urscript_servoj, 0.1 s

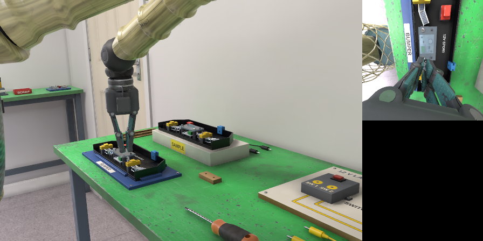R joints 114 27 63 132 96 64 28, 481 12 78, -1 1 -100, 95 -32 -1, 8. Torso joints 589. Camera 107 -867 350, 52 83 -22, 84 -54 -4
servoj([1.9816, 0.4630, 1.0983, 2.3077, 1.6764, 1.1158, 0.4845])
rq_move(237)
set_torso([0.589])

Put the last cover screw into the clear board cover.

servoj([1.9782, 0.4604, 1.0944, 2.3084, 1.6684, 1.1131, 0.4868])
rq_move(255)
